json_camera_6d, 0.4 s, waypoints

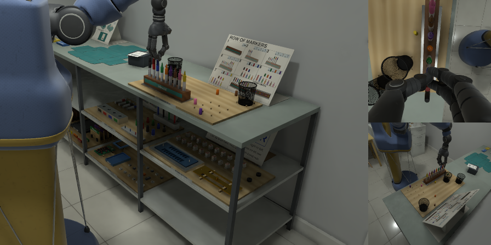R -131 -336 1798, -5 90 43, -74 26 -62, 0, tips 0 -4 174, 15 4 176, -15 4 176. Base. Camera 1462, 4 -90 -43
{"arm": {"position": [-0.131, -0.336, 1.798], "rotation": [0.668, 0.350, -0.657, -0.743, 0.260, -0.617], "gripper": 0.000, "thumb": [0.000, -0.004, 0.174], "index": [0.015, 0.004, 0.176], "middle": [-0.015, 0.004, 0.176]}, "base": [0.000, 0.000, 0.000]}

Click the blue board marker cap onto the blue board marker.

{"arm": {"position": [-0.130, -0.333, 1.798], "rotation": [0.668, 0.344, -0.660, -0.743, 0.255, -0.619], "gripper": 0.000, "thumb": [0.000, 0.012, 0.165], "index": [0.015, -0.008, 0.170], "middle": [-0.015, -0.008, 0.170]}, "base": [0.000, 0.000, 0.000]}
